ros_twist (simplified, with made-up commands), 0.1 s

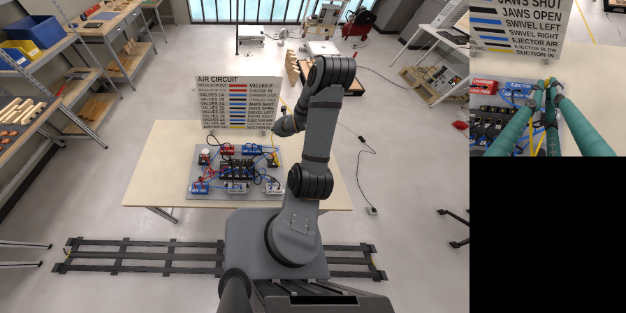R 638 -71 218, 59 4 -81, 61 -68 41, 15. Base. Head 0 57. Camera 10 168 911, 54 0 -84, 0 -100 0

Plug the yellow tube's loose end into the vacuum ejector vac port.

twist: {linear: {x: -0.004, y: 0.028, z: -0.008}, angular: {x: 0.02, y: 0.14, z: -0.67}}
gripper: {position: 0.000}
cmd_vel: {linear: {x: 0.000, y: 0.000}, angular: {z: 0.00}}
head: {pan: 0.00, tilt: 0.00}
